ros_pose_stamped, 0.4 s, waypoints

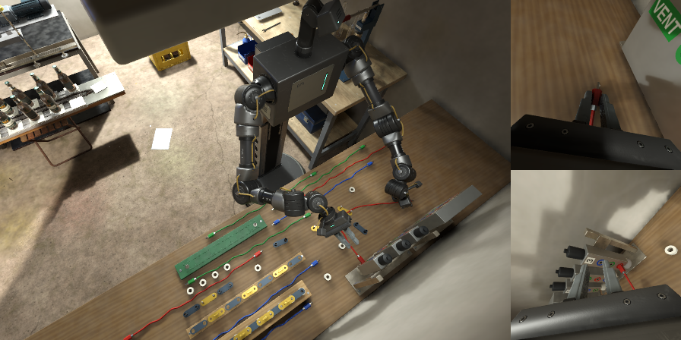R 712 -224 1134, 88 23 -42, -18 -66 -73, 25. L 706 267 879, 31 56 -77, 88 -48 0, 16. Base. Camera 716 -665 2145, -39 27 -88, 54 84 1
right_pose: {position: {x: 0.7120, y: -0.2238, z: 1.1338}, orientation: {x: -0.795, y: 0.280, z: -0.446, w: 0.301}}
right_gripper: {position: 0.0252}
left_pose: {position: {x: 0.7058, y: 0.2674, z: 0.8794}, orientation: {x: -0.808, y: -0.480, z: -0.295, w: 0.173}}
left_gripper: {position: 0.0162}
base: {forward: 0.0000, left: 0.0000, turn_left: 0.000}

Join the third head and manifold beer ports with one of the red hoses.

right_pose: {position: {x: 0.7118, y: -0.2236, z: 1.1342}, orientation: {x: -0.795, y: 0.280, z: -0.446, w: 0.301}}
left_pose: {position: {x: 0.7351, y: 0.2523, z: 1.0273}, orientation: {x: -0.822, y: -0.428, z: -0.375, w: -0.025}}
left_gripper: {position: 0.0000}
base: {forward: -0.0002, left: 0.0000, turn_left: 0.000}
